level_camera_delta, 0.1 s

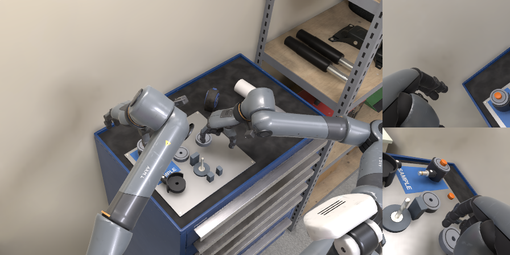R 119 1044 850, 0 100 0, -95 0 32, 48, tips 17 2 124, 28 90 125, 6 44 75, -13 40 67. L -116 834 697, 0 100 0, 65 0 -76, 96, tips 17 13 122, 29 -106 123, 6 -107 125, -18 -107 121. Base. Camera 1100, 3 76 65, 100 -4 0

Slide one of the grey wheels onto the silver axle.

R498500504500497500500t500500500i500500500m500500500r500500501 L500500500 B500500500
